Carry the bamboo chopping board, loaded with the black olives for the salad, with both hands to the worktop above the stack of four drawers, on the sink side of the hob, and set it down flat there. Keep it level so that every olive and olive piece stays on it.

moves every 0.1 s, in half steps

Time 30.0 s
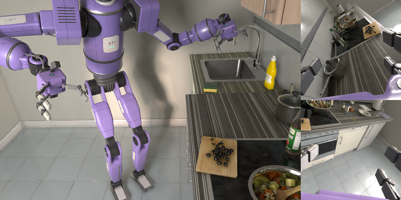C528 R418594434560542432428491432128e310534506 L598587561492530405407532518128e528599640

hold
R500510500 L500508500e499498508
R498528501501500502500e514482479 L500526500501500502500e498500520
R497540500e532450454 L500540500e497508525
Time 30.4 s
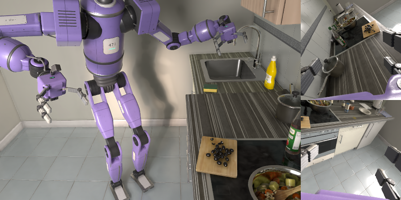C528 R417599434559543432428491431128e311533504 L598591561491531405407531519128e528599642

R502542499e542450449 L500542500e497516522
R504536499e528488471 L500534500e498518517
R502526499502500499500e510512490 L500516500499500498500e500508513
L498500501e499498508
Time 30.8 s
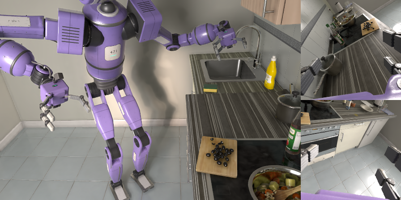C528 R417606434560544433428492431128e317528497 L598597561491531405407532519128e527602646

Le500496503
hold
hold
hold
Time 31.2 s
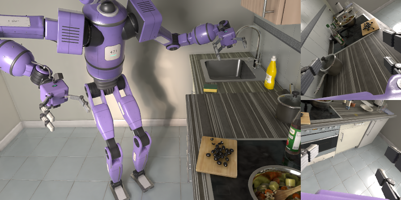C528 R417606434560544433428492431128e316528497 L598597561491531405407531519128e527602646

R501502502497492500460 L494502489499504496460
R502500503496482498460e481530530 L489506476501506492460
R507500502492470496460e466560550 L481510459504510486460
R512500503489460496460 L473510447506514482500
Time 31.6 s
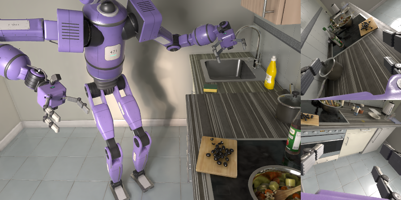C528 R419606434571539442441490420104e312535503 L595599554488533406411539525128e528603645

R517504502489458496460 L473512443506516482500
R524506501486460496460e482646545 L474512444506516482460
R534508498483460495460e503656523 L473512443506516482460
R548506496481456495460e522648495 L469514438505516481460
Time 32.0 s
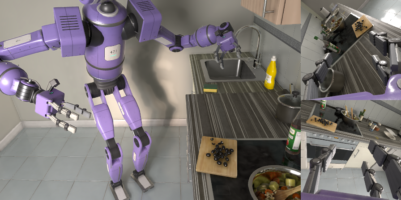C528 R425607434588531463468481407058e309565512 L589601541482540410421549538083e533603641

R561510490476454496460e540630463 L468516434507516479460
R571512487473456495463e551604439 L468516431507516479460
R580512482470460498500 L468518431507518479460
R586512480469464499500 L470518432507518479473
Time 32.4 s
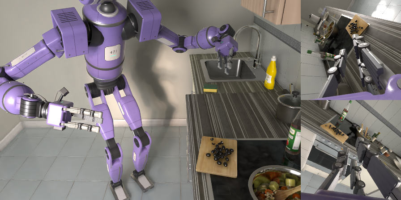C528 R442610431597523488498461408011e320590499 L581605525477548415436559550012e539603635

R591516477468468502500 L468518434505516481500
R595520476469474506500 L468520434505516481500
R597520474469478509500 L470520432506516482500
R596520473469480509500 L470522432506516482500
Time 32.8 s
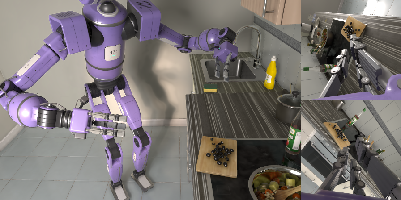C528 R464614426597526503519441422011e337599480 L574610510474555421452564560011e546602628

R595522471470482511500 L471524434505516481500
R596524470470484514500 L471524434507516479500
R597526472471486515500 L472526433507516479500
R597528472472488517500 L474530434505516481500
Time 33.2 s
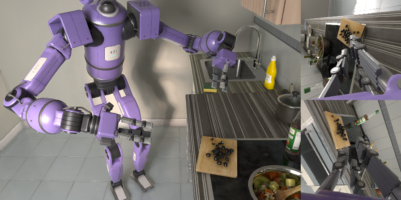C528 R486620420593537510535428440011e357601464 L568616495474563427471567568011e554600617

R596530470471488518500 L475532436505516481500
R593530470471488518500 L475534436505514481500
R593534470472490519500 L478538436506514482500
R595538471473492521500 L480544439508516481500
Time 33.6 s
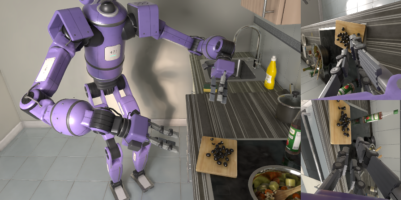C528 R508627414585552510551423461011e380599452 L562624480475570433490567574011e560600604

R593540472475492523500 L483548442507518479500
R590544472474492525500 L485554446505516481500
R586548473474492525500 L490560452505516481500
R583552476475490527500 L495564461505516481500
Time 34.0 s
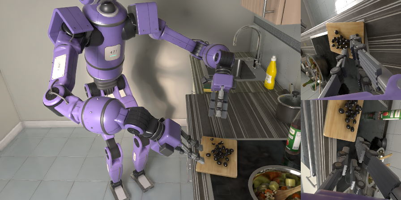C528 R528637408573568505568429481011e406594446 L559636469478577440511563577011e562602590

R574554480475490527500 L500564472506514482500
R560554486479494525500 L506560482506512485500
R543548489483496521500 L507548489503508488500
R527536492488496514500 L505532496501506492500
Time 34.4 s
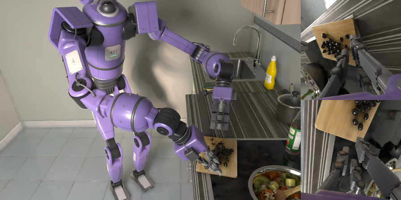C528 R540648405560580500580440496011e429589448 L560648465482581444524559578011e561605583

R512522496493498508500 L504518499
hold
hold
R499502498
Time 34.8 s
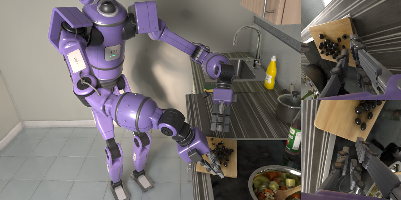C528 R541650405558581498581442497011e434588450 L561650465482581445525558577011e561606582

hold
hold
R502502499 L502502499
R502506499 L502506499
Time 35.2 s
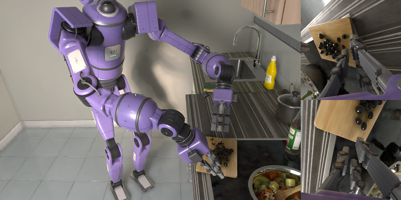C528 R541650405558581498581442497011e434588450 L561650465482581445525558577011e561606582

R504508499 L503510498
R503510498 L503512498
R505510496 L503510498
R503510498 L503508498502498499500
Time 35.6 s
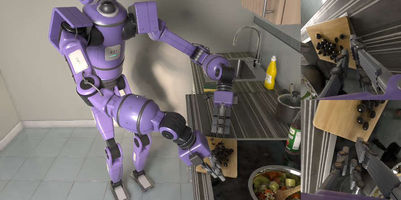C528 R542652404558581498581442497011e436589451 L562653464482581445525558578011e560606582

R504510499 L503510498
R503512498 L504510499
R503510498500502500500 L504510499
R503510498 L502510499
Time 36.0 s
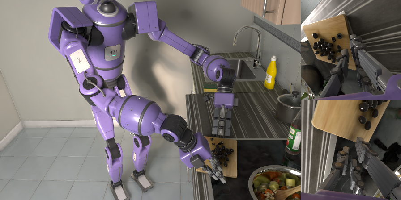C528 R542655404558581498581442496011e438589452 L562655464483582445524558578011e560607581

R502510499 L500510500
R500510500 L500510500
R500510500 L500512500
R500512500 L500512500
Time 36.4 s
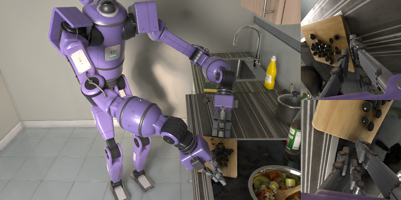C528 R543657404558581498581442496011e439590453 L562657464483582445524558578011e559608581

R500510500 L500512500
R500512500 L500510500
R500516500 L500512500
R502500499 L499500498
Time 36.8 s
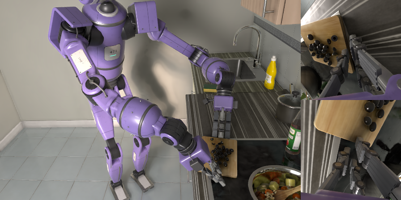C528 R542658404558581497581442496010e440590454 L563658464483582445524558578010e559609581

R503498500
hold
hold
hold
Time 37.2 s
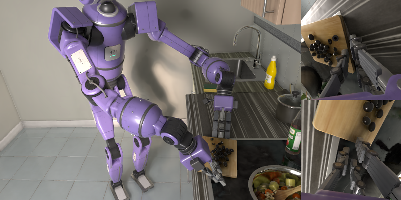C528 R543658404558581498581442496011e440590453 L562658464483582445524558578011e559609581

hold
R500502503 L500500497
R503502510 L497500490
R506502518 L494500482
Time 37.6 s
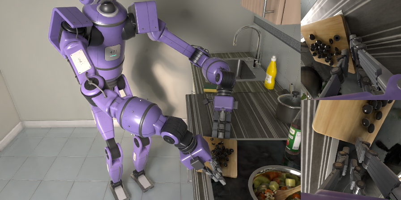C528 R543657405558581498581442496011e439590453 L562658462483582445524558578011e559609580

R508502519 L492500481
R505502516 L495502484
R504502512 L497502487
hold
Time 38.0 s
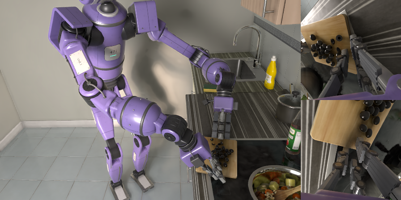C528 R543657407558581496581442496011e437591453 L561658461483583446525556579012e559609577

hold
hold
R506498511 L497498490
R507494512 L497494490
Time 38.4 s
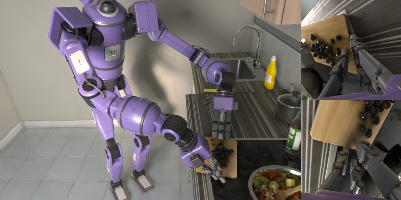C528 R543657407558582496581442496011e437591452 L561657461483583447525556579012e559609577

R509486511 L497486490
R507478512 L498480491
R507476512 L498474491
R507480512 L497476490
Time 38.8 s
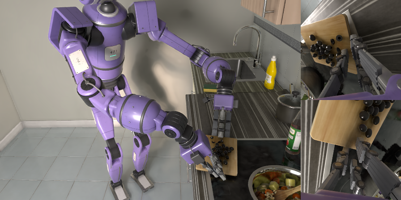C528 R543654407558582496582442496011e436590451 L561654461483583447525556579012e560608577

R507484512 L499480488
R507488512 L499486488
hold
hold
hold
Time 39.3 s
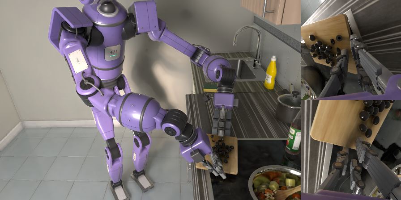C528 R543652406557582496582442496011e435589451 L561653460483583447525556579012e560607577

R509496521 L499490498
R512496531 L501490507
R515494544 L506488521
R517492558 L509488534
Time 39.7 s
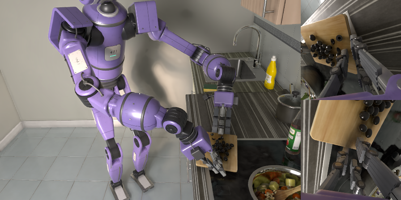C528 R544652410557582496582442496011e434589450 L562652464483583447525556579012e561606580

R521492572 L513488549
R526492584 L514488560
R527490596 L519488572
R529492605 L519490579
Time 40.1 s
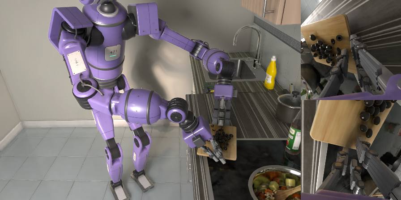C528 R548651425557582495582442496011e431591450 L566651479483583447525556579012e561602595

R530494609 L520490584
R531494610 L521492588
R530494612 L521494588
R530496612 L523496587
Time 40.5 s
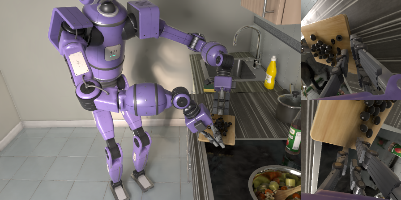C528 R553651446557582495582442496011e433594452 L571650500483583447525556579012e559595614

R530498609 L521498585
R529500605e529524528 L520500581
R527502599 L518504575
R525504593 L516506569
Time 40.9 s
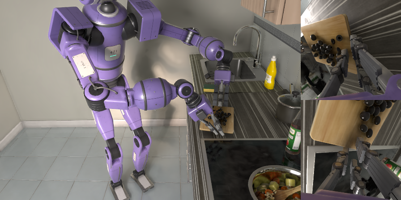C528 R558652466557582495582442496011e439598458 L576651520483583446525556579012e553590630

R523506584 L514508560
R520510574 L513510548
R516512562 L509512537
R514512550 L505514526
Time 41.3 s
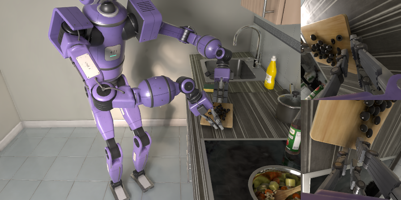C528 R561655479557582495582442496011e444602463 L579654533483583446525556579012e547589637

R511512537 L503514513
R508510527 L501512502
R505506519 L499508493
R505504516 L498504491
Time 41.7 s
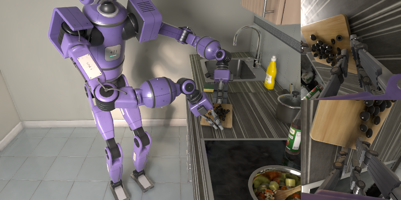C528 R562658482557582496582443496011e445603465 L580658536483583446524556579012e545590639

R504502515 L498502491
R504504515 L497502490
L497502490
R504506515 L497504490
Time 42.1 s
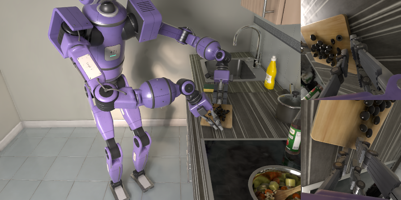C528 R562658482558581496581442496011e445604465 L580658536483583446525556579012e545591638

hold
hold
hold
R505504509 L499502496
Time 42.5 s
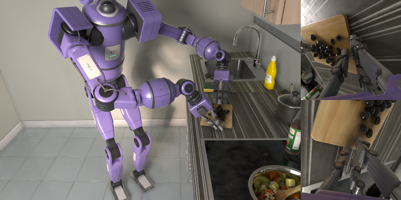C528 R562658482558581496581442496010e444604465 L580658536483583446525556579011e545591639

R501502502 L501500502
R499498493 L503496510
R496490485 L506490518
R495484481 L504484518
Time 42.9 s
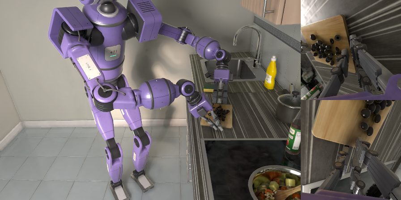C528 R561658481558581497581442496011e443603464 L581657539483582445524557578011e544590640

R495480484500500500540 L502478516500500500540
R489468483500500500540 L500468516500500500540
R485454484500500500540 L498454517500500500540
R482444486500500500540 L490446516500500500540
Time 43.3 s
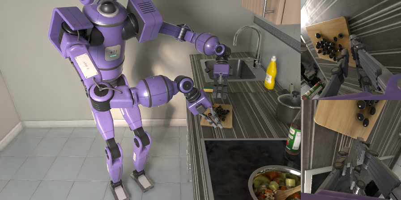C528 R559651477558581497581442496011e441600460 L581650542483582445524557578011e542586644

R477442490500500500540 L484444512500500500540
R472444494500500500540 L479446512500500500540
R469448496500498500540 L472448510500502500540e481492520
R465452497501498502540e474486480 L466452509498502501540e470524514
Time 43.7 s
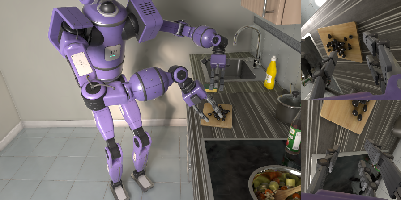C528 R553638476558581498581441497051e436595454 L576638545483582445525557578073e539581649

R460458498501500502540 L463458509498500501540e465540510
R460470498500500500540 L463468509500500500540e470526511
R465476497500500500540 L465476507500500500526e475520507
R472486500501500502540 L474486505e482514504
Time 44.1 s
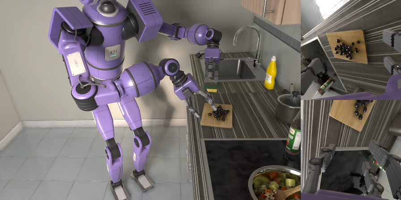C528 R544630475558581498581442497079e429593450 L568630547484582445525557578128e532588651

R483492501500500500540 L484492502e491506502
R494498499500500500537 L493496501
R499500498
hold
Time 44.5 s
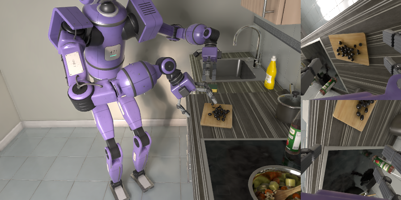C528 R542629475558581498581442497128e427592449 L565628547483582445525558578128e531588652

hold
hold
hold
hold
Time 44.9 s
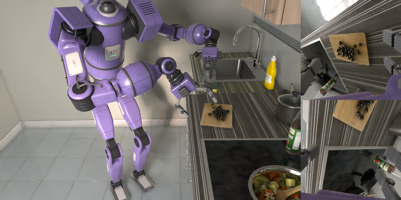C528 R542629475558581498581442497128e427592449 L565629547483582445525558578128e531588652

hold
hold
hold
hold
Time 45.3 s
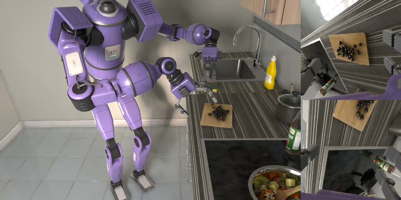C528 R542629475558581498581442497128e427592449 L565629547483582445525558578128e531588652

done
